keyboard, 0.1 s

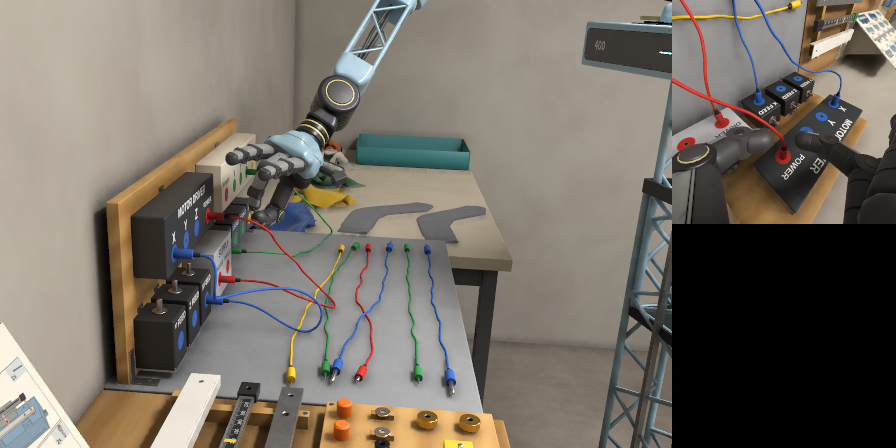R -126 346 1139, -47 60 -65, -5 -75 -66, 23, tips 0 -24 158, 30 124 157, 0 22 160, -30 125 157. Base. Camera 529, 1 30 95, 100 -4 0

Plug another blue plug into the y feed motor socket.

> d3 w1 i3 x1
